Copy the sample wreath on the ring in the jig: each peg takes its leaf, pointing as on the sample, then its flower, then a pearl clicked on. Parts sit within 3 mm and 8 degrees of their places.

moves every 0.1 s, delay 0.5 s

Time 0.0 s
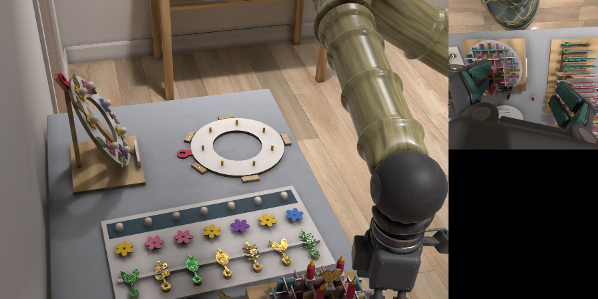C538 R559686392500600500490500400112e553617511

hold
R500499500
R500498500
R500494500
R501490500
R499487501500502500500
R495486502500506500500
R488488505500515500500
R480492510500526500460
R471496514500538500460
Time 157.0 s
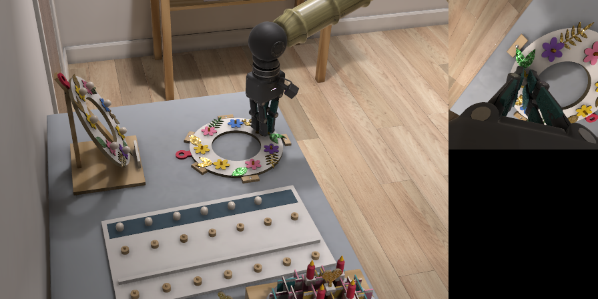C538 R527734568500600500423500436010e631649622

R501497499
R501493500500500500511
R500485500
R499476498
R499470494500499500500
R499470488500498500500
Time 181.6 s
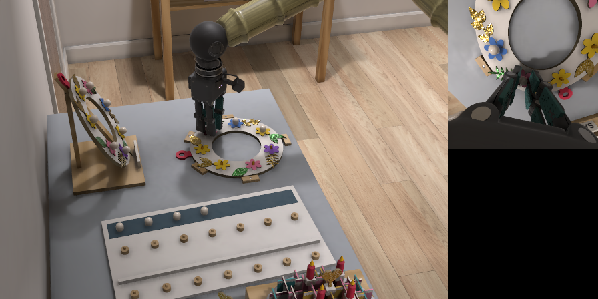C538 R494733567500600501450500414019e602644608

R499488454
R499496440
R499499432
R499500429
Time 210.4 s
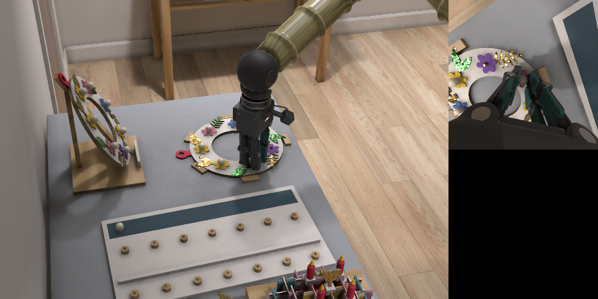C538 R520733536500600500450500413019e608640610

R462489472501495500500
R451497464500493499500
R444500459500492500500
R442501458500492501500
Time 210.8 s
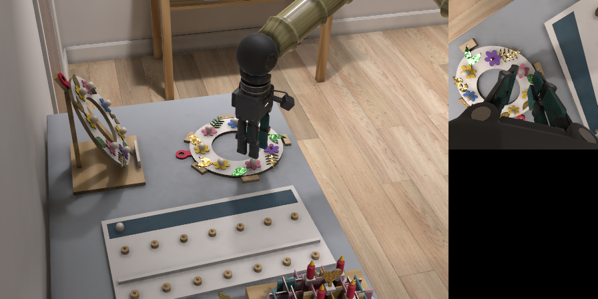C538 R519722535500600500451500413030e609637609

R442501458500492501500
R442501458500492501500
R441501457500492501500
R442502458500492501500
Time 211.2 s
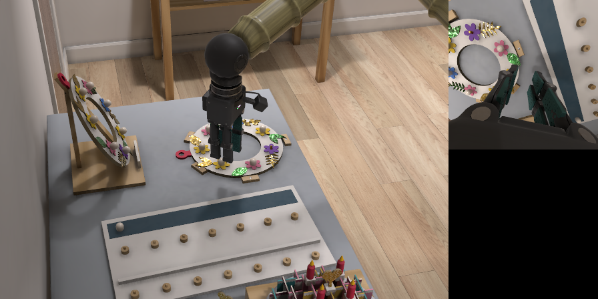C538 R501718522501600500458501409030e594631597

R444503460500492501500
R452508465500493501500
R461512472500494501500
R475516483
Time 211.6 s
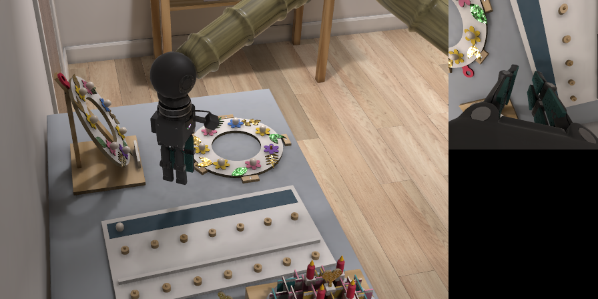C538 R476718504501600501469501405030e572632576

R487517492500498502500
R496517498
R499513501
R500508501
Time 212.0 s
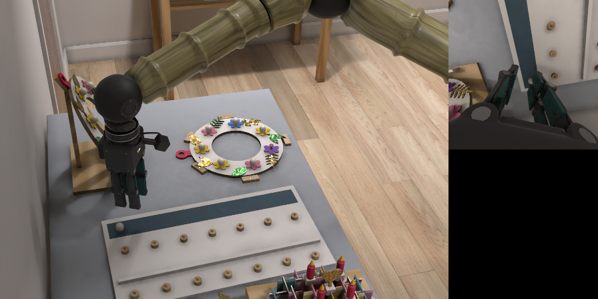C538 R454720487501600501480501402030e554640553

R500504500
hold
hold
R500500500
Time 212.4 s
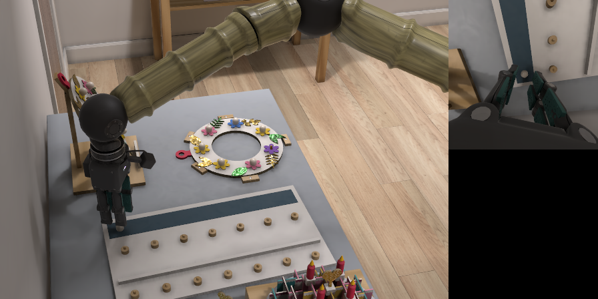C538 R449727483500600501483501401030e549646546

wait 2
R501504499
R502509498
R502511498
R501509499
